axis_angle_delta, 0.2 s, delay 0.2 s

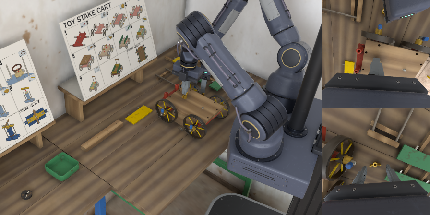R 399 -216 850, 0 0 -100, 26 -97 0, 56. L 425 -61 911, 0 0 -100, -100 7 0, 0. Base. Camera -66 1248 1967, 32 -70 -64, -89 -45 6

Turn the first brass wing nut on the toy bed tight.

right position: 0.0 0.0 0.0
left position: -3.0 2.7 0.0; rotation: -0.31 0.04 0.95 0.8
base: 0.0 0.0 0.0
